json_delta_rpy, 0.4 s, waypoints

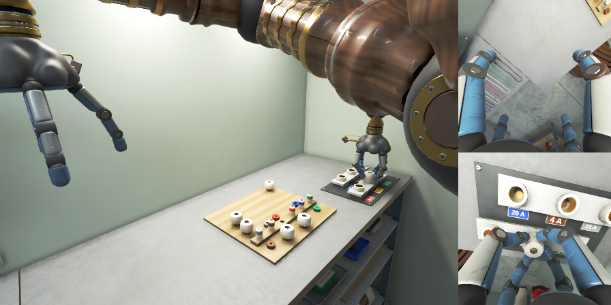R 448 -607 69, 0 0 -100, -56 -83 0, 33, tips 0 -28 178, 25 -7 177, 10 25 177, -27 13 177. L 578 453 391, 0 0 -100, 0 -100 0, 195, tips 0 110 179, 110 0 179, 0 -110 179, -110 0 179. Base. Camera 95 468 501, 74 -61 -30, -65 -76 -5

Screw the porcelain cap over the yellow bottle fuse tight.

{"right": {"position": {"x": -2.0, "y": 1.1, "z": 0.7}, "rotation": {"roll": 0.0, "pitch": 0.2, "yaw": -1.5}, "grip": 0.19, "thumb": {"thumb_x": 0.0, "thumb_y": -1.6, "thumb_z": -0.5}, "index": {"index_x": 0.6, "index_y": -2.5, "index_z": -0.4}, "middle": {"middle_x": 0.6, "middle_y": 2.4, "middle_z": -0.2}, "ring": {"ring_x": -2.3, "ring_y": 0.3, "ring_z": -0.1}}, "left": {"position": {"x": -0.1, "y": 0.0, "z": -0.1}, "rotation": {"roll": -0.1, "pitch": -0.1, "yaw": 0.0}}, "base": {"forward": -0.1, "left": 0.1, "turn_left": 0.0}}
